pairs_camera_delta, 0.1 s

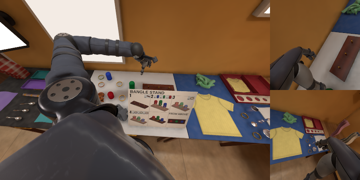R 565 138 205, 0 57 82, 71 -58 41, 96, tips 15 -12 123, 21 106 124, 4 106 125, -13 107 122, -28 104 102. L 76 -152 658, 0 57 82, -56 68 -48, 83, tips 15 2 125, 24 -96 126, 6 -96 125, -10 -40 66, -21 -39 59. Base. Head 45 55. Camera 1493, 0 -57 -82

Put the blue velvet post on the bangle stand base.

R: position x=+0 y=+0 z=+0 | L: position x=-8 y=+0 z=+9 rotation rx=+0.0 ry=-0.3 rz=-0.4 grip=+1 thumb thumb_x=+0 thumb_y=+0 thumb_z=+0 index index_x=+0 index_y=+0 index_z=+0 middle middle_x=+0 middle_y=+0 middle_z=+0 ring ring_x=+0 ring_y=+0 ring_z=+0 little little_x=+0 little_y=+0 little_z=+0 | base forward=+0 left=+0 turn_left=+0.0 | head pan=-0.1 tilt=+0.0
